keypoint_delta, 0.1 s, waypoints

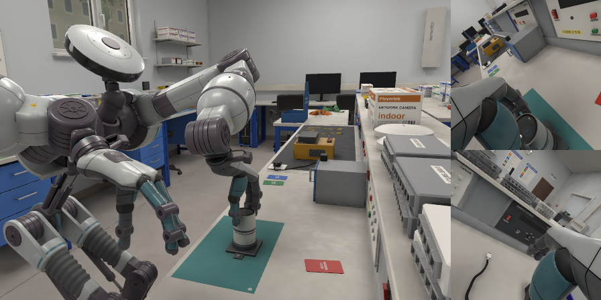R -134 265 507, 21 95 -24, 77 -31 -56, 119, tips 21 -14 152, 30 130 154, 6 130 154. L 39 360 821, 1 100 -1, -53 -1 -85, 52, tips 22 -20 153, 34 -93 155, 9 -92 154. Base. Camera 458, -1 22 97, 100 2 0

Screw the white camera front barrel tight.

R500500500499500500499500500t500500500i500500500m500500500 L500500500491500514510500487t500498500i500503499m500501500 B500500500
